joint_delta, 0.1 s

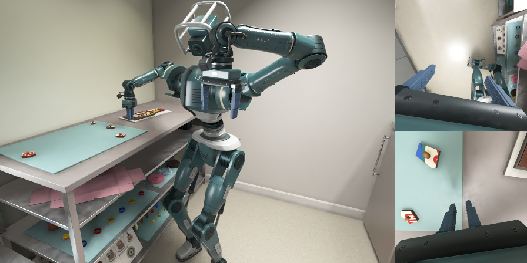R joints 71 122 -89 123 -90 70 54, 198 -519 936, 2 0 -100, -80 -60 -1, 22. L joints 9 120 11 114 126 -95 27, 318 375 1180, 0 0 -100, 0 -100 0, 110. Torso joints 414. Base. Camera 801 833 1335, -62 -71 -32, -76 65 3

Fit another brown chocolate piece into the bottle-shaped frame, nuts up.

R507424518527477529703500 L500500501499501499500500 B500500500
